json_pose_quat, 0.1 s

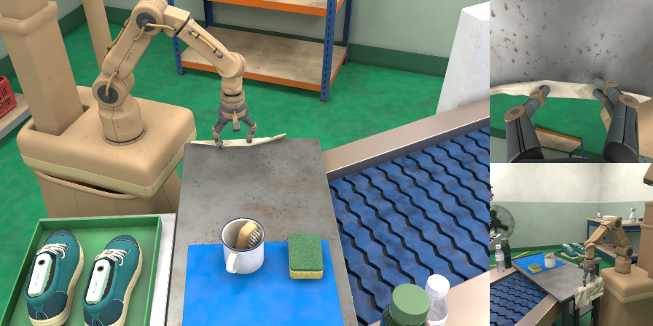R 354 69 736, 0 -1 -100, -86 -52 1, 60, tips 0 -38 122, 10 36 123, -10 37 123. Camera 806 -909 1586, -30 69 -65, 93 37 -3
{"arm": {"position": [0.354, 0.069, 0.736], "rotation": [0.004, 0.871, -0.491, 0.000], "gripper": 0.060, "thumb": [0.000, -0.038, 0.122], "index": [0.010, 0.036, 0.123], "middle": [-0.010, 0.037, 0.123]}}

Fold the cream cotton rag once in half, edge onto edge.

{"arm": {"position": [0.354, 0.069, 0.731], "rotation": [0.002, 0.871, -0.492, 0.002], "gripper": 0.059, "thumb": [0.000, -0.038, 0.123], "index": [0.010, 0.037, 0.123], "middle": [-0.010, 0.035, 0.125]}}
